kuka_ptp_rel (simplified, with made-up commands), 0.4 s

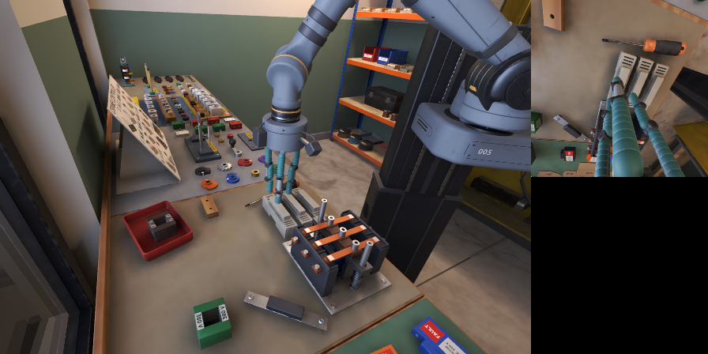R joints 27 69 47 105 -9 34 -17, 160 -444 950, 0 0 -100, -100 -6 0, 42. Torso joints 883. Base. Camera 712 -408 1345, -83 -11 -54, -16 99 4

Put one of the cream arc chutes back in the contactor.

PTP_REL {A1 -0.14, A2 0.19, A3 2.25, A4 -0.40, A5 0.57, A6 -2.16, A7 0.53}
